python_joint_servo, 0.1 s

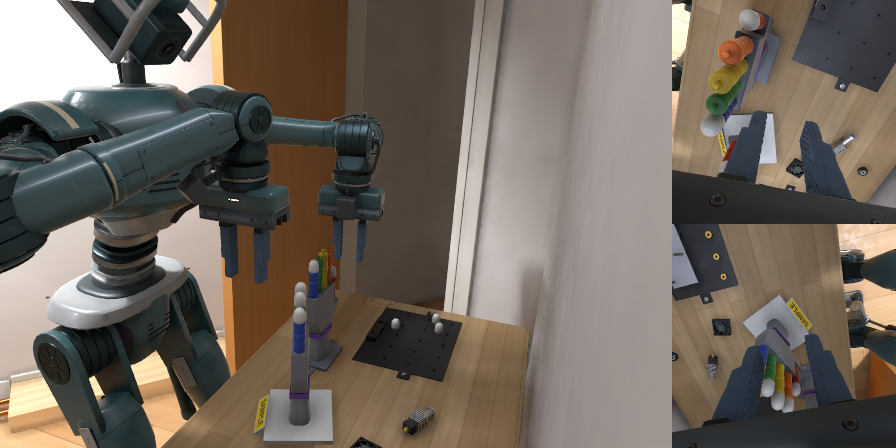R joints 94 50 -76 123 -79 103 -16, 360 -179 301, 0 0 -100, -100 -1 0, 35. L joints 85 32 -80 109 89 -98 -5, 409 92 238, 0 -1 -100, 99 14 0, 30. Torso joints 446. Base. Camera 721 -747 596, -36 88 -32, 92 38 3
right.servo_j([1.632, 0.875, -1.326, 2.147, -1.373, 1.795, -0.280])
right.gripper.move(0.035)
left.servo_j([1.483, 0.563, -1.390, 1.910, 1.551, -1.715, -0.088])
left.gripper.move(0.030)
torso.move(0.446)
base.move(0.000, 0.000, 0.000)

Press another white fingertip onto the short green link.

left.servo_j([1.441, 0.597, -1.409, 1.794, 1.491, -1.674, -0.126])
